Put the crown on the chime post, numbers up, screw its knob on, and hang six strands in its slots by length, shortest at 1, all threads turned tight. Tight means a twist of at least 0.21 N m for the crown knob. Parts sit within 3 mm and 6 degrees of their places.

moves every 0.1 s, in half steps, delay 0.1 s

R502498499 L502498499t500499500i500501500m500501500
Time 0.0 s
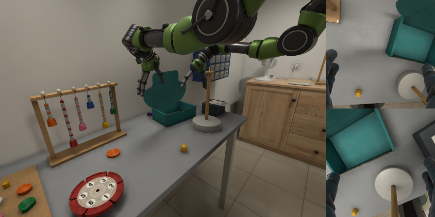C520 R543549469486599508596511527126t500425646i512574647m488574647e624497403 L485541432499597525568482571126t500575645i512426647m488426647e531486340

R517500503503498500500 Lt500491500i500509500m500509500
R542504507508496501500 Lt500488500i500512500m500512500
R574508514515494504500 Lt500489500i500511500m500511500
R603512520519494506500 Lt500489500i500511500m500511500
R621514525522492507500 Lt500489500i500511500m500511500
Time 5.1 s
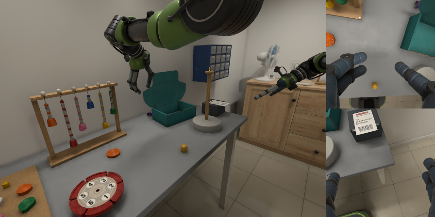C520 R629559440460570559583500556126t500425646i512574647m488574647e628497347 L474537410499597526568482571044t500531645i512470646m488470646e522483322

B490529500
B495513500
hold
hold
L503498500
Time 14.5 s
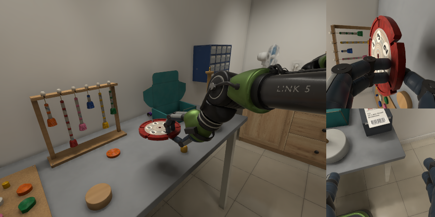C520 R624559432460570559583500556126t500425646i512574647m488574647e622497335 L503559362435538566526593473001t500524645i512506632m488506632e557496251

L602442575502540499500
L602442575501538502500
L602440575500538500500
L602440575500538500500
L602440575502538499500
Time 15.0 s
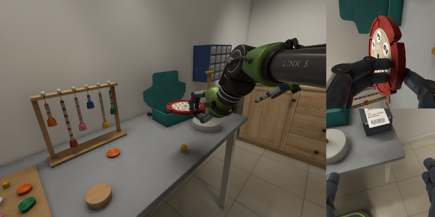C520 R624559432460570559583500556126t500425646i512574647m488574647e622497335 L525546379456538581518593467001t500524645i512506632m488506632e552497254

L601442573502538499500
L601442573500538500500
L597442571500538500500
L591446566500534500500
L571458552502528499500
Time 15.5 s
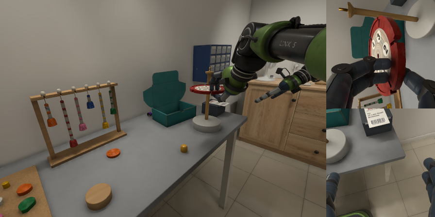C520 R624559432460570559583500556126t500425646i512574647m488574647e622497335 L548534395480538590508593463001t500524645i512506632m488506632e550498265

L550470536502518499500
L526484516500510500500
hold
L503496498
L500498497
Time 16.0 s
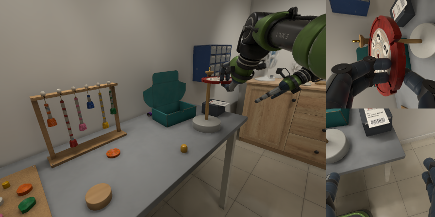C520 R624559432460570559583500556126t500425646i512574647m488574647e622497335 L558528403492538592503593462001t500524645i512506632m488506632e551499272

hold
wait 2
L500474503503500500500
L499446513
L498420531
L497414554503500500500
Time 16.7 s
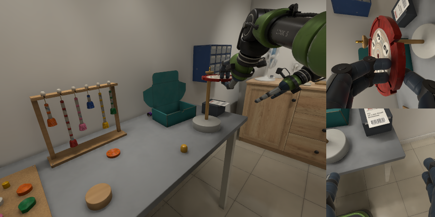C520 R624559432460570559583500556126t500425646i512574647m488574647e622497335 L558525403492537593503593463001t500524645i512506632m488506632e551499273

L493434581
L492460599
L491480605
L492490596
L495500569
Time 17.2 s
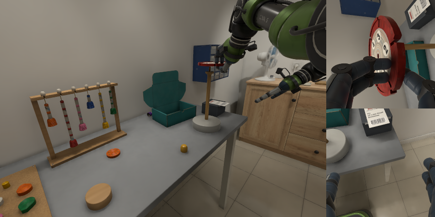C520 R624559432460570559583500556126t500425646i512574647m488574647e622497335 L557513421492536593503593464001t500524645i512506632m488506632e553497291

L497510541
L499518516
L500520503
L500518497
L499520496
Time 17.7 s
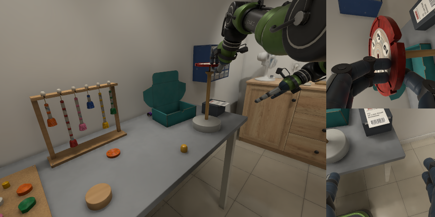C520 R624559432460570559583500556126t500425646i512574647m488574647e622497335 L556515431492536593503593464001t500524645i512506632m488506632e553494300

L500522497
L500524497
L500524497
L500520497
L500514497
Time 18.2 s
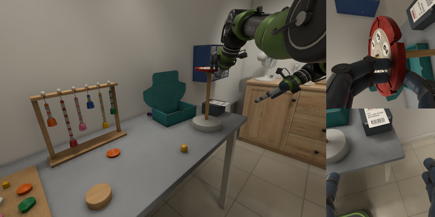C520 R624559432460570559583500556126t500425646i512574647m488574647e622497335 L556520431492536593503593464001t500524645i512506632m488506632e553494299

hold
hold
hold
hold
hold
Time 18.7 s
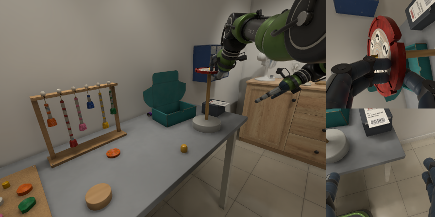C520 R624559432460570559583500556126t500425646i512574647m488574647e622497335 L556522431492536593503593464002t500524645i512506632m488506632e553494299

hold
Lt500488496i500507495m500507495
Lt500501500i500501500m500501500
Lt500501500i500499500m500499500
Lt500502500i500497501m500497501
Lt500503500i500496501m500496501
Lt500507500i500483507m500483507
Lt500513500i500467512m500468512
Lt500509500i500469511m500471511
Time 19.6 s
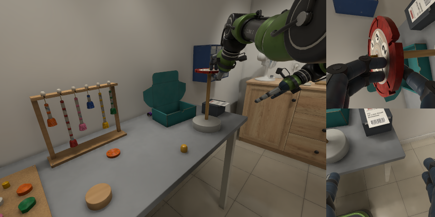C520 R624559432460570559583500556126t500425646i512574647m488574647e622497335 L556522431492536593503593464018t500531646i512496636m488496636e553494299

Lt500504500i500477507m500477507
L499498496i500488503m500487503
Li500493502m500492502
hold
hold
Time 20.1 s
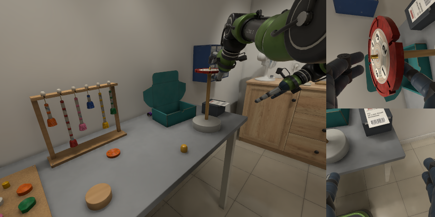C520 R624559432460570559583500556126t500425646i512574647m488574647e622497335 L556522431492536593503593464055t500537646i512465647m488465647e553494299

Lm500499500
L501498484i500499500m500499500
L503498463
L504498441
L506498425
L502506420501490492500
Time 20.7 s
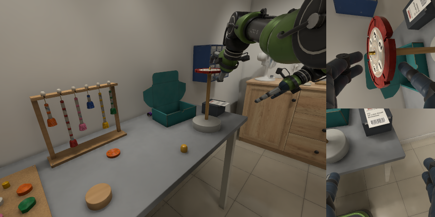C520 R624559432460570559583500556126t500425646i512574647m488574647e622497335 L557522425492536593503593464056t500537646i512464647m488464647e553496295

L495522420502472479500
L484540426502450464500
L476552431502432454500
L469560436503420446500
L469562439504416443500
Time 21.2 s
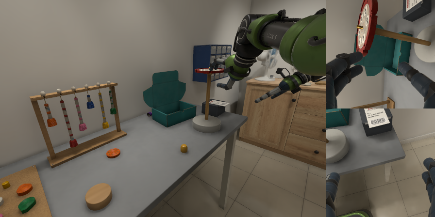C520 R624559432460570559583500556126t500425646i512574647m488574647e622497335 L554529409472539588532590471056t500537646i512464647m488464647e552498281

L464564439503414442500
L464564439503414442500
L464564442503414442500
L462564446503416442500
L459564453503416442500
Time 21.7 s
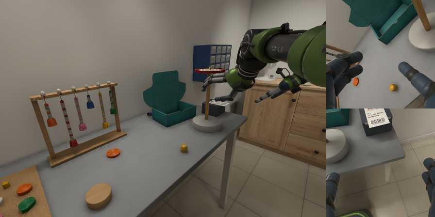C520 R624559432460570559583500556126t500425646i512574647m488574647e622497335 L545543396444556561575566508056t500537646i512464647m488464647e551499275

L457568460503414442500
L455568468504414441500
L452570473504414441500
L448572483503416442500
L444572490503416442500
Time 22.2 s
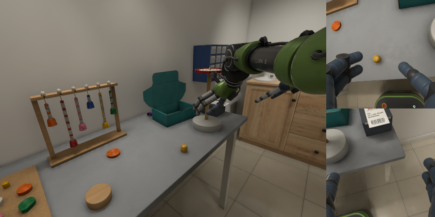C520 R624559432460570559583500556126t500425646i512574647m488574647e622497335 L535558388447581526575530559056t500537646i512464647m488464647e551499277

L443574496503416442500
L441576500503414442500
L441576500503416442500
L441574500504418443500
L448564500503428452500
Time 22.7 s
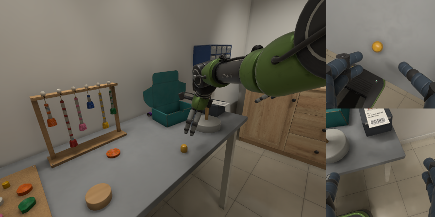C520 R624559432460570559583500556126t500425646i512574647m488574647e622497335 L524576387479598502532505595056t500537646i512464647m488464647e548497287

L460548499502446464500
L474530498502466479500
hold
L498504497502494496500
hold
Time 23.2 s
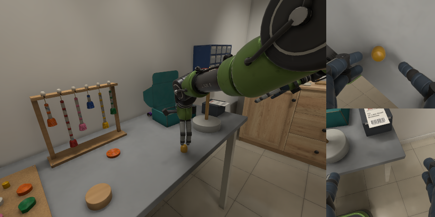C520 R624559432460570559583500556126t500425646i512574647m488574647e622497335 L517584388500600500501500600056t500537646i512464647m488464647e543495294

L500498497500500500500
hold
hold
hold
L500520497t500496500i500504500m500504500
L501540494t500495500i500505500m500505500
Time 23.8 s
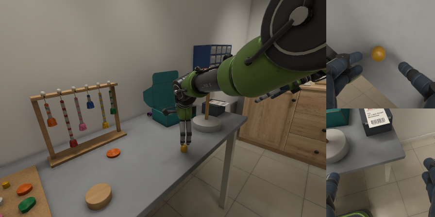C520 R624559432460570559583500556126t500425646i512574647m488574647e622497335 L517584388500600500501500600056t500537646i512464647m488464647e543495294

L500556493t500495500i500505500m500505500
L499554496t500494499i500505499m500505499
L500542497t500499500i500501500m500501500
L500528497i500501500
L500514497t500501500
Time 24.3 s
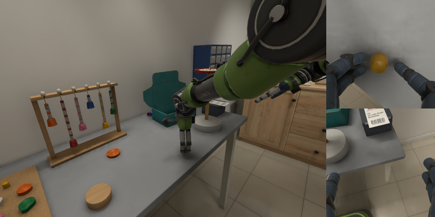C520 R624559432460570559583500556126t500425646i512574647m488574647e622497335 L517595387500600499501501600044t500530645i512470646m488470646e541494299

L500506497
hold
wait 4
Lt500495500i500505500m500505500
hold
Lt500495500i500505500m500505500
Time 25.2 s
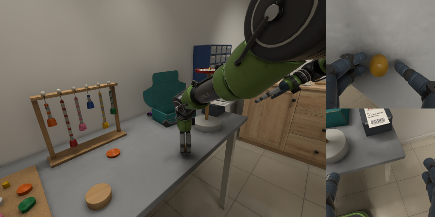C520 R624559432460570559583500556126t500425646i512574647m488574647e622497335 L517596387500600500501500600042t500530645i512471647m488470647e541493301

Lt500495500i500505500m500505500
Lt500496500i500505500m500505500
Lt500495500i500505500m500505500
Lt500496500i500505500m500505500
Lt500496500i500505500m500505500
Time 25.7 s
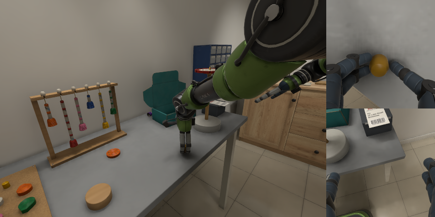C520 R624559432460570559583500556126t500425646i512574647m488574647e622497335 L517596387500600500501500600027t500522645i512479647m488478647e541493301

Lt500501500i500502500m500505500
Lt500497499i500502499m500502499
Lt500492497i500505498m500504498
Lt500488496i500507497m500506497
Lm500507497
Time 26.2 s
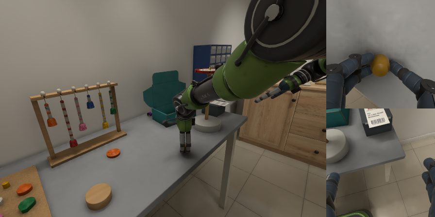C520 R624559432460570559583500556126t500425646i512574647m488574647e622497335 L517596387500600500501500600022t500521645i512482646m488481647e541493301

Li500508498m500508498
hold
hold
L500488497
L502468499
